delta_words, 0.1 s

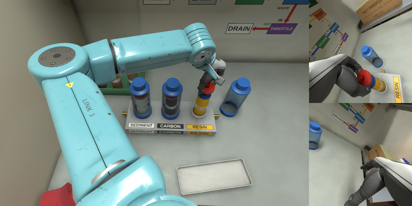R 513 413 138, 0 100 0, 53 0 85, 96, tips 15 -12 123, 21 106 124, 4 106 125. L 163 466 396, -7 100 -5, -74 -8 -67, 46, tips 15 -16 124, 21 -77 125, 4 -77 125. Base. Camera 671, -2 82 58, 100 2 0

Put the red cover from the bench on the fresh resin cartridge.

R right 0 L right 3 down 14 away 1 tipnear 3 tipleft 5 close 15t503473494i499516497m500511498 B500500500
